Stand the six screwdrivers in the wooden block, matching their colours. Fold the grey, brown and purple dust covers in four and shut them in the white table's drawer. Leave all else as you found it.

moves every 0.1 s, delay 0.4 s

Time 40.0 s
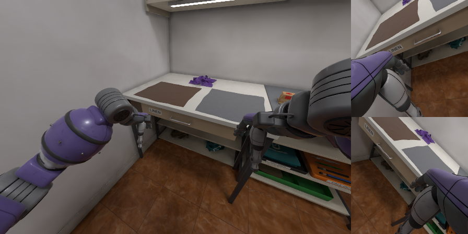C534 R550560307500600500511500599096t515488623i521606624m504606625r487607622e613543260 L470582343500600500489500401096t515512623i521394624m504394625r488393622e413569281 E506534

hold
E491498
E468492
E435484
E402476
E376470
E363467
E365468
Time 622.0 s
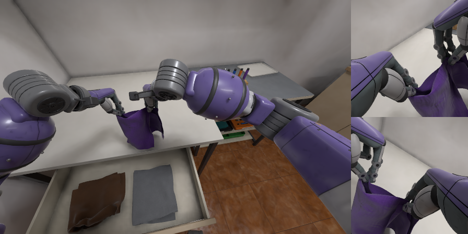C548 R477575334480598502463491592000t517542623i521558626m505556625r487550622e568552300 L449575329518598509498509400000t516459623i524450626m506450625r490457556e394570255 E500549

hold
hold
hold
hold
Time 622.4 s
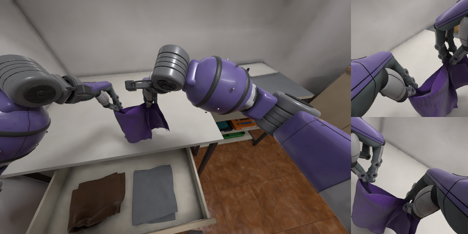C548 R477572334480598501464491593000t517542623i521558626m505556625r487550622e567551300 L449572329519598508499509400000t516459623i524450626m506450625r490457556e394569257 E500549

hold
hold
hold
hold
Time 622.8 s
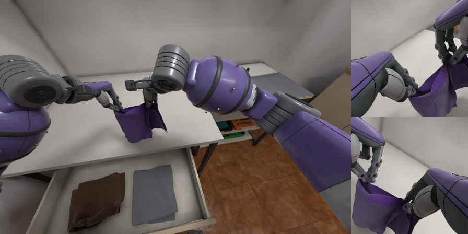C548 R477572334480598501464491593000t517542623i521558626m505556625r487550622e567551300 L449572329519598508499509400000t516459623i524450626m506450625r490457556e394569257 E500549

hold
hold
hold
hold
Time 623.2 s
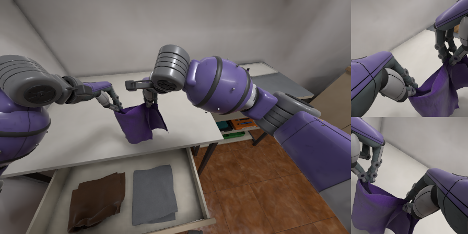C548 R477572334480598501464491593000t517542623i521558626m505556625r487550622e567551300 L449572329519598508499509400000t516459623i524450626m506450625r490457556e394569257 E500549

hold
hold
hold
hold
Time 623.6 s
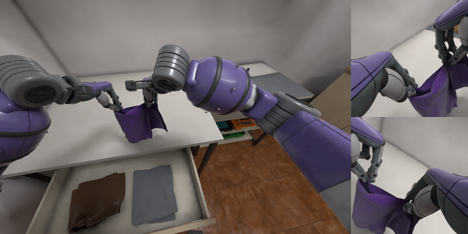C548 R477572334480598501464491593000t517542623i521558626m505556625r487550622e567551300 L449572329519598508499509400000t516459623i524450626m506450625r490457556e394569257 E500549

hold
hold
hold
hold
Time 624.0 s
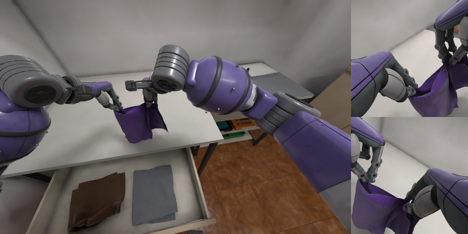C548 R477572334480598501464491593000t517542623i521558626m505556625r487550622e567551300 L449572329519598508499509400000t516459623i524450626m506450625r490457556e394569257 E500549

hold
hold
B499500500
B493500500
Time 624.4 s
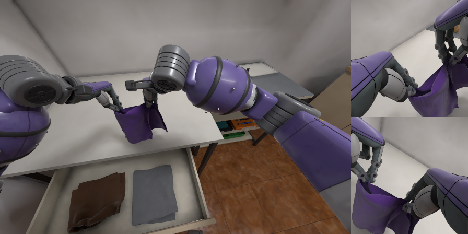C548 R477572334480598501464491593000t517542623i521558626m505556625r487550622e567551300 L449572329519598508499509400000t516459623i524450626m506450625r490457556e394569257 E500549

B481499501
B468498502
B457497502
B449497503
B441496503
B437496503
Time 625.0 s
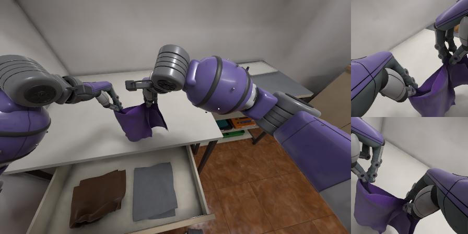C549 R477572334480598501464492593000t517542623i521558626m505556625r487550622e567551299 L449572329519598508499508400000t516459623i524450626m506450625r490457556e395569256 E500549

B436496503
B438496503
B443496503
B449497503
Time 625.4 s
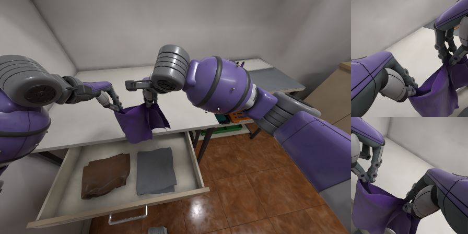C549 R477572334480598501464491593000t517542623i521558626m505556625r487550622e567551300 L449572329519598508499508400000t516459623i524450626m506450625r490457556e394569257 E500549

B459497503
B469498502
B482499501
B493500500
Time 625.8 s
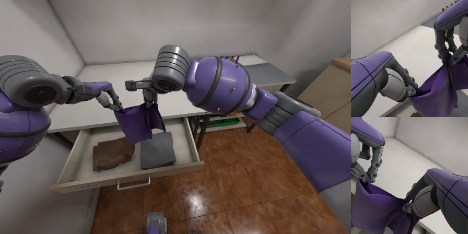C548 R477572334480598501464491593000t517542623i521558626m505556625r487550622e567551301 L449572329519598508499509400000t516459623i524450626m506450625r490457556e394569258 E500549

hold
hold
hold
hold
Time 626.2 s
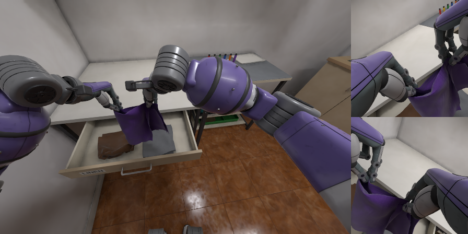C548 R477572334480598502464491593000t517542623i521558626m505556625r487550622e567551301 L449572329519598508499509400000t516459623i524450626m506450625r490457556e394569258 E500549

hold
hold
hold
hold
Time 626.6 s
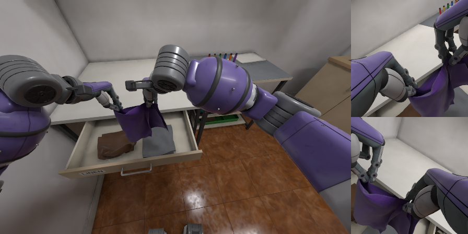C548 R477572334480598501464491593000t517542623i521558626m505556625r487550622e567551301 L449572329519598508499509400000t516459623i524450626m506450625r490457556e394569257 E500549

R504502499 L504502499
R509505498499501500500 L509505498499501500500
R513508497 L514508498
R516510496498501499500 L516510497498501500500
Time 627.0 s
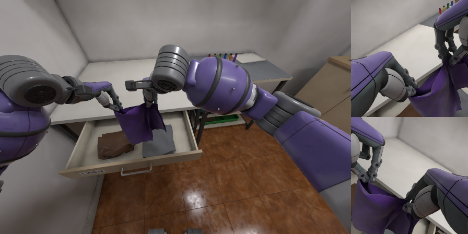C548 R477572334480598501464491593000t517542623i521558626m505556625r487550622e567551300 L449572329519598508499509400000t516459623i524450626m506450625r490457556e394569257 E500549

R517510496 L517510497498501499500
R517510496498501500500 L517509497499501499500
R516511496498501500500 L517510497499501500500
R515512496 L516512497498501500500
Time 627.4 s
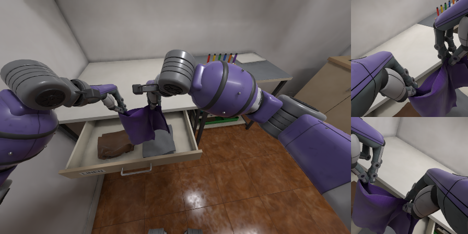C548 R482575332480598500465493593000t517542623i521558626m505556625r487550622e572553298 L454575328519598506498507400000t516459623i524450626m506450625r490457556e397571259 E500549

R512514496498500499500 L512515497498501499500
R508517496497500499500 L508517497498501499500
R504518496497500500500 L504518496497500500500
R502519497498501500500 L502519496497500500500
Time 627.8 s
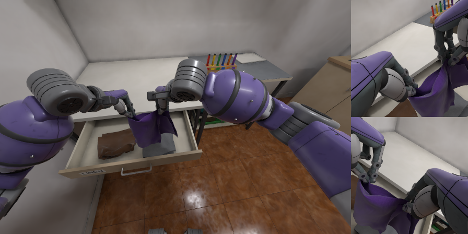C548 R489580331480598498466495594000t517542623i521558626m505555625r487550622e579556295 L462580326519598504496505400000t516459623i524450626m506450625r490457556e401575261 E500549

R502517498498501499500e502504497 L501517497
R501514497 L501515497499500500500
R500510498499500500500 L501510498499500500500
R500508498 L500508499
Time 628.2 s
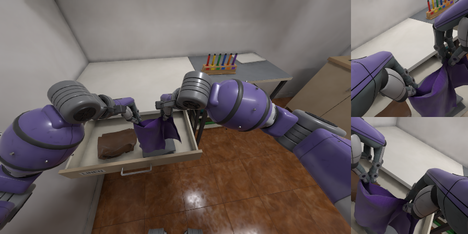C548 R491588329481598494466499594000t517542623i521558626m505555625r487550622e581560292 L464588325520598500496501400000t516459623i524450626m506450625r490457556e402578258 E500549

R501504500 L500504500
hold
R500500500
hold
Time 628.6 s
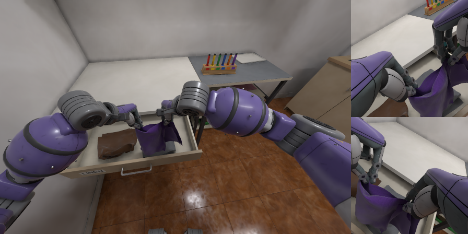C548 R492593328481598493467501594000t517542623i521558626m505555625r487550622e582561291 L465593324520598498495499400000t516459623i524450626m506450625r490457556e402579256 E500549

hold
hold
hold
hold
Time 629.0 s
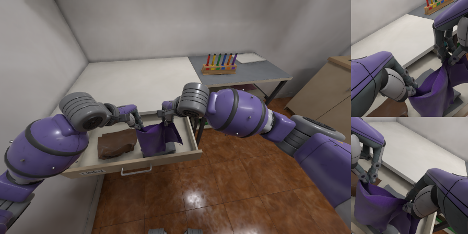C548 R492593328481598493466501594000t517542623i521558626m505555625r487550622e582562291 L465593324520598499495499400000t516459623i524450626m506450625r490457556e402579256 E500549

hold
hold
hold
hold
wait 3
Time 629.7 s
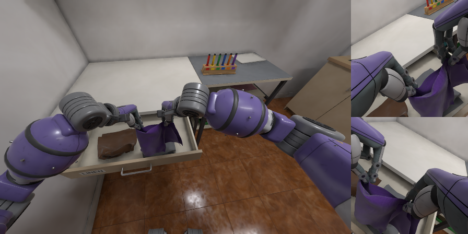C548 R492593328481598493466501594000t517542623i521558626m505555625r487550622e582562291 L465593324520598499495499400000t516459623i524450626m506450625r490457556e402579256 E500549

hold
hold
hold
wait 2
R500504497498500500500 L500504498498500499500
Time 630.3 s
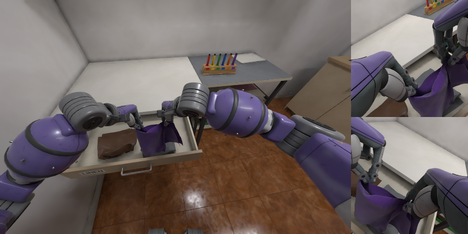C548 R492593328481598493466501594000t517542623i521558626m505555625r487550622e582562291 L465593324520598499495499400000t516459623i524450626m506450625r490457556e402579256 E500549

R501509494497499500500 L500508494497500499500
R502513492497499499500t505539474 L500513491497500499500
R502516491497500499500 L501516491497500500500
R501518495 L500518495498500500500
R500519500498500500500i498470485 L500519500499500500500
R500519505 L499519505499500500500
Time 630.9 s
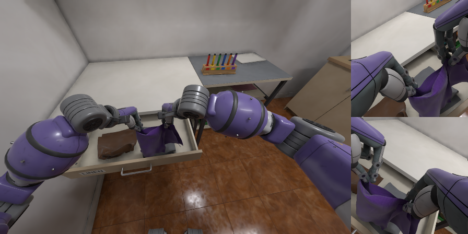C548 R492597326482598489465504594000t517542623i521558626m505555625r487550622e582563290 L465596322521598495495496400000t516459623i524450626m506450625r490457556e402580253 E500549

R499518509 L499518508
R498517511 L498516511
R498515513r500499500 L498515513
R498513514 L498514514
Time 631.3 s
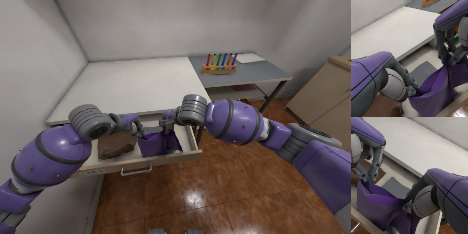C548 R492605325482597486466507594000t517543623i521558626m505555625r487550622e582567288 L465605321521597493495494400000t516459623i524450626m506450625r490457556e403582250 E500549

R498513515e495500503 L498513515
R498513515 L497513515
R498513515 L497513515
R498513515 L497513515
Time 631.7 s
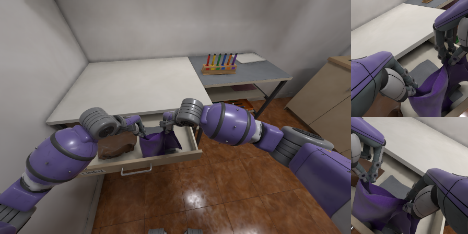C548 R491612331482597486466507594000t517542623i521558626m505555625r487549622e580569287 L464612327521597493495494400000t516459623i524450626m506450625r490457556e405584251 E500549

R498513515 L498513515
R498513515501500500500 L498513515
R498513515 L498513515501500500500
R498513515501500500500 L498513515
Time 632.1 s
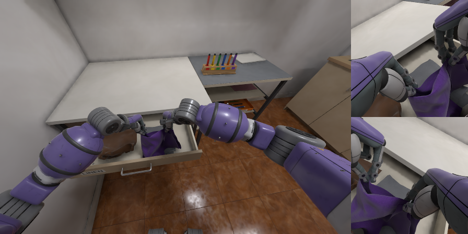C548 R490617337482597486466507594000t517543623i521558626m505555625r487549622e577569289 L463617333521597493495494400000t516459623i524450626m506450625r490457556e407585253 E500549

R498513514 L497513514501500500500
R498514514502500500500 L497513515
R498514515 L498513515502500500500
R498513515 L498513514
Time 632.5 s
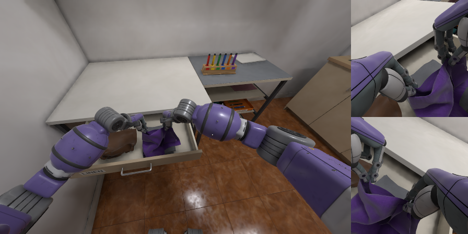C548 R489623344482598487465506594000t517543623i521558626m505555625r487549622e572570289 L462623340521597493495494400000t516459623i524450626m506450625r490457556e410586256 E500549

R497513515501501501500 L498514514
R498513514502501501500 L498513514502500500500
R498514514502500500500 L497513515
R498513514502500500500 L498514514502500501500
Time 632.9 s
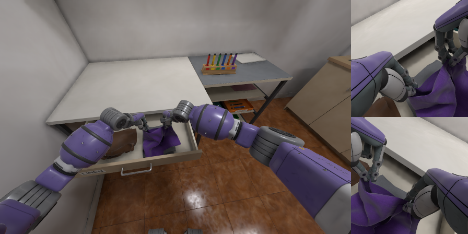C548 R488629350482598488465505594000t517543623i521558626m505555625r487549622e567571290 L461629346521598495495496400000t516459623i524450626m506450625r490457556e413587259 E500549

R498513515502500500500 L498514514502499501500
R498514514502500500500e486498503 L498513514502500500500
R498513514503500500500 L498513514502500500500
R498512512503500500500 L498512512503500501500
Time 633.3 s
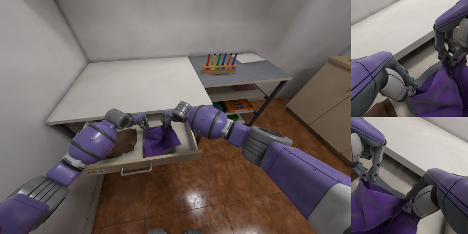C548 R487635357481598491466502594000t517543623i521558626m505555625r487549622e562573291 L460635353521598497495498400000t516459623i524450626m506450625r490457556e417587262 E500549

R498510510 L498510510503500500500
R499508508502500501500 L498507508502500500500
R500505506 L499505506
hold
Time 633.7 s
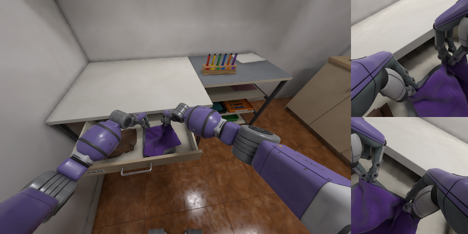C548 R486641363481598494465499594000t517543623i521558626m505555625r487549622e555572292 L459641359520598500495501400000t516459623i524450626m506450625r490457556e421588265 E500549

R500500501 L500501501501500500500
hold
hold
hold
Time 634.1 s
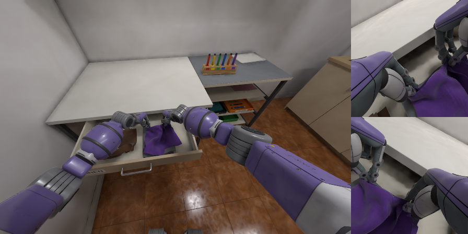C548 R486643365480598496465497594000t517543623i521558626m505555625r487549622e552572292 L459643362520598502495503400000t516459623i524450626m506450625r490457556e422588266 E500549

hold
R500500501
hold
R500500501
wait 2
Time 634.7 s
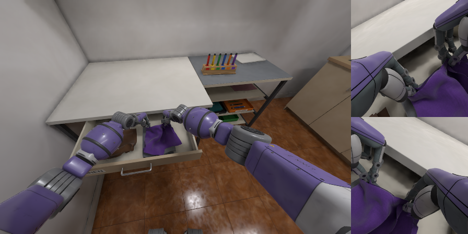C548 R486643366480598496465497594000t517543623i521558626m505555625r487549622e551572292 L459643362520598503495504400000t516459623i524450626m506450625r490457556e422588266 E500549

Rt504538476r500501500 Lt506459474
Rt502527485i499479490m500493496r500505500 Lt504470483i495516492m498512491r500501502
Rt499503497i500497496m500505499r499515501 Lt501493496i498499499m500497498r500501505
Rt498484502i502510499m500513501r500517500 Lt500511501i500486501m500486501r500502509
Rt498480502i504512500m500513501r501512499 Lt499515502i501486499m499485501r500502508
Rt498478502i502512500m500510501r501508499 Lt498517502i501487498m499486501r500501505
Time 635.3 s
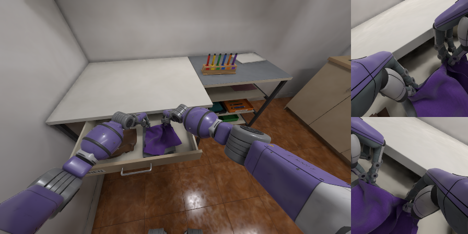C548 R486643366480598496465497594000t517543623i521558626m505555625r487549622e551572292 L459643362520598503495504400000t516459623i524450626m506450625r490457556e422588266 E500549

Rt500491500i501505500m500504500 Lt499508501i500495499m499495500
Rt500499500i501500500m500501500 Lt500501500r500500501
Ri500499500 Li500502501
hold
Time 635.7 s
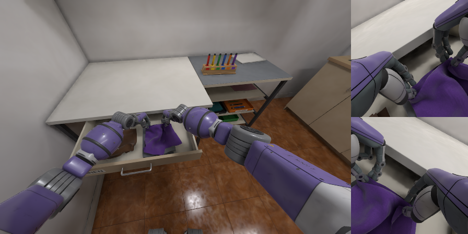C548 R486643366480598496465497594025t515528624i521568625m504567625r488566621e551572292 L459643362520598503495504400017t516468624i523437626m507437625r490460565e422588266 E500549

hold
R501493500 L499492500
R502486500 L498484500
R503478500 L498477499
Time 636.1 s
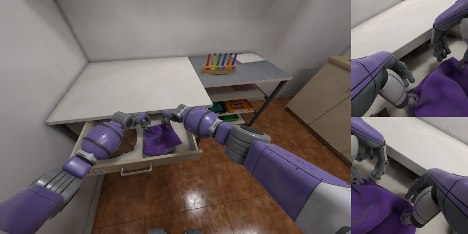C548 R486643366480598496465497594031t515524624i522570625m504570625r488569621e551572292 L459643362520598503495504400023t515472624i524434625m506434625r490460566e422588266 E500549

R503475500 L497474499
R505472499501500499500 L494473497500501501500
R506474496501499499500 L492474493500502502500
R510476494501497499500 L489476490500503502500e481489495
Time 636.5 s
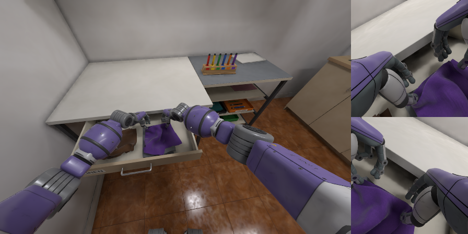C548 R487639366480598496466497594031t515524624i521570625m504569625r488569621e555571293 L458639362520598503495504400022t515472624i524435626m506434625r490460566e420587266 E500549

R513478492501496498500 L488477489500504502500
R514479490501496498500e524489501 L488478489501505502500
R514481489501495498500 L487479488501505502500
R516483487501494498500 L485482485500507502500
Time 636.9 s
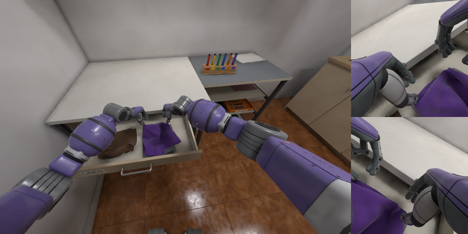C548 R489628365481598497464496593031t515524624i521570625m504569625r488569621e563568293 L455627359518598503493504400022t515472624i524435626m506434625r490460566e414583265 E500549

R518488485501494498500 L484488481500509502500
R519493483501494498500 L484492479501509502500
R519496481500493498500 L483494479501510502500
R520498481500492498500 L483495478500510502500
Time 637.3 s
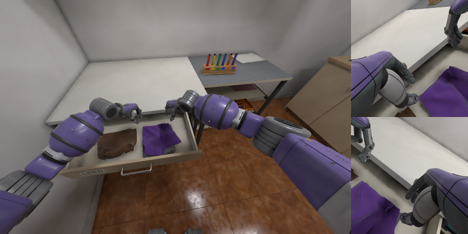C548 R495619360485599498458495591031t515524624i521570625m504569625r488569621e574564293 L449618354515599503486505401022t515472624i524435626m506434625r490460566e405579261 E500549

R520497481501493498500 L483494478500510502500
R517497484501494499500 L485495481501509501500
R514498487500495499500 L487496484501507501500
R510499490500496499500 L491497489500505501500
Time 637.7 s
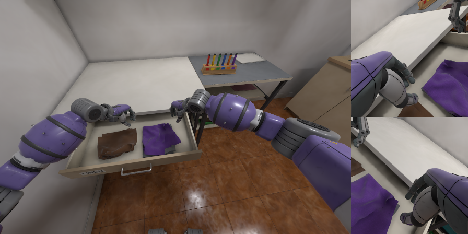C548 R504616353488599499449495586031t515524624i521570625m504569625r488569621e585562289 L442614345512599502471505404022t515472624i524435626m506434625r490460566e395573253 E500549

R507499493500497499500 L494498492500504501500
R504499496 L496499496
hold
L500500500
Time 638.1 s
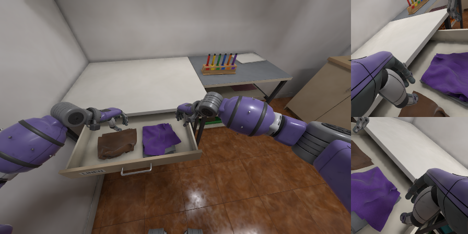C548 R511615346490599499442495581031t515524624i521570625m504569625r488569621e593561285 L436612337510599502460506409022t515472624i524435626m506434625r490460566e389567247 E500549

hold
R500501500t500503500i500499500m500498500r500498500
R498508500500502499500t500505500i500497500m500495500r500495500
R495516501500505498500
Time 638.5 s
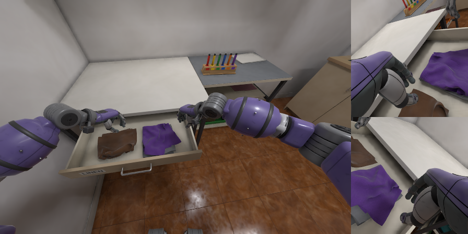C548 R513614345491600499440495580031t515524624i521570625m504569625r488569621e594560284 L435612336509600502457506410022t515472624i524435626m506434625r490460566e388565246 E500549

R492522501500507497500t500504500i500497500m500495500r500495500
R490526500500509496500t500504500i500497500m500495500r500495500e483514503
R490529500501509495500t500504500i500497500m500495500r500495500
R490529500501508495500t500504500i500497500m500495500r500495500
R492529500500506497500t500504500i500497500m500495500r500495500
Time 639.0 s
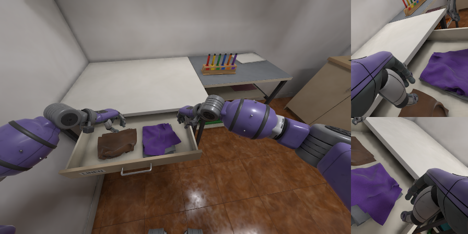C548 R511619345492600499444496583023t515529624i521567625m504565625r488565621e590564284 L435612336509600502457506410022t515472624i524435626m506434625r490460566e388565246 E500549

R495530500500503499500t500504500i500497500m500495500r500495500
R497531500t500504500i500496500m500495500r500495500
R498529500t500504500i500496500m500495500r500495500
R498526500t500504500i500496500m500495500r500496500
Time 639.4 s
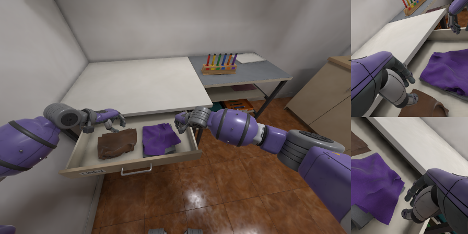C548 R507632345499600500455500589013t515533624i521563625m504559625r488559622e582571285 L435612336509600502457506410022t515472624i524435626m506434625r490460566e388565246 E500549

R499523499t500504500i500496500e492507498
R499517500t500505500i500496500e494504499
R500512500i500496500
R500506500i500496500
